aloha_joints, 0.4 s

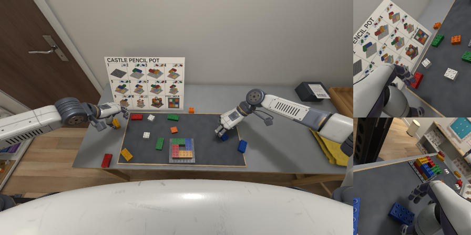R joints 51 57 -78 90 109 -67 -96, 427 -259 61, 0 1 -100, -41 91 1, 54, tips 15 12 124, 24 81 125, 6 81 125, -10 41 66, -22 39 60. L joints 52 75 -79 121 54 -38 22, 451 260 141, 0 0 -100, -82 57 0, 54, tips 15 -12 125, 24 -81 126, 7 -82 125, -10 -40 66, -21 -39 59. Torso joints 759. Base. Head -1 58. Camera 119 -1 696, 53 -1 -85, -2 -100 0
[0.905, 1.302, -1.375, 2.107, 0.951, -0.664, 0.379, 0.56, 0.015, -0.012, 0.125, 0.024, -0.081, 0.126, 0.007, -0.082, 0.125, -0.010, -0.040, 0.066, -0.021, -0.039, 0.059, 0.893, 0.997, -1.365, 1.563, 1.903, -1.178, -1.671, 0.56, 0.015, 0.012, 0.124, 0.024, 0.081, 0.125, 0.006, 0.081, 0.125, -0.010, 0.041, 0.066, -0.022, 0.039, 0.060, 0.759, 0.000, 0.000, 0.000, -0.020, 1.010]

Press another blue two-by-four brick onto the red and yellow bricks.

[0.904, 1.302, -1.375, 2.108, 0.951, -0.664, 0.380, 0.57, 0.015, -0.012, 0.125, 0.024, -0.081, 0.126, 0.007, -0.082, 0.126, -0.010, -0.040, 0.066, -0.021, -0.039, 0.059, 0.861, 0.965, -1.371, 1.514, 1.885, -1.156, -1.700, 0.42, 0.015, 0.019, 0.125, 0.024, 0.074, 0.125, 0.006, 0.074, 0.125, -0.010, 0.041, 0.065, -0.021, 0.039, 0.059, 0.759, 0.000, 0.000, 0.000, -0.020, 1.010]
